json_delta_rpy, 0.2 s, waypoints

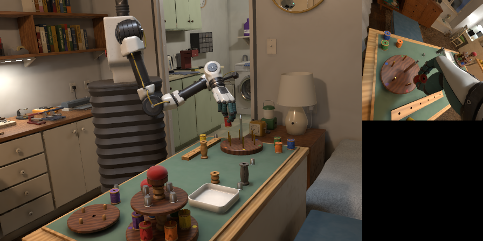R 400 -349 140, 0 0 -100, 19 -98 0, 21, tips 15 29 124, 23 62 125, 6 66 125, -10 42 56, -22 41 51. Base. Camera 17 -1673 479, 13 96 -24, 99 -15 -7

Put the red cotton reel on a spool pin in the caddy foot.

{"arm": {"position": {"x": 0.1, "y": 5.8, "z": -3.0}, "rotation": {"roll": 0.1, "pitch": 0.2, "yaw": -1.2}, "grip": 0.06, "thumb": {"thumb_x": 0.8, "thumb_y": 10.6, "thumb_z": -2.6}, "index": {"index_x": -0.9, "index_y": -5.1, "index_z": -1.5}, "middle": {"middle_x": -0.1, "middle_y": -5.8, "middle_z": -2.0}, "ring": {"ring_x": -0.1, "ring_y": -0.2, "ring_z": 0.2}, "little": {"little_x": 0.5, "little_y": -0.4, "little_z": 0.1}}, "base": {"forward": 0.0, "left": 0.1, "turn_left": 0.0}}
